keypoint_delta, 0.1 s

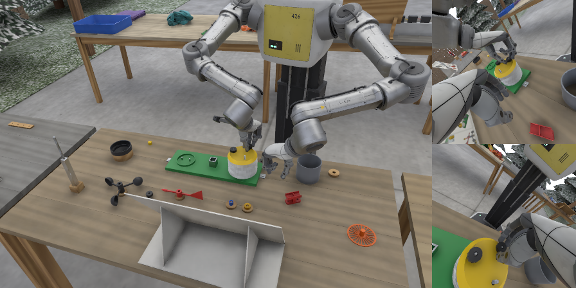R 77 724 966, 1 100 -1, 51 0 86, 20, tips 16 33 135, 26 70 135, 7 68 135, -11 44 71. L 158 716 796, 0 100 1, 75 1 -67, 33, tips 15 -26 134, 26 -75 135, 7 -75 136, -11 -44 71. Base. Camera 847, -4 59 81, 100 7 0

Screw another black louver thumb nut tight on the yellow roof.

R502499500496501508497500496t500504499i499499500m500499499r500500500 L500500500504500498497500504t500500499i500500500m500500500r500500500 B500500500
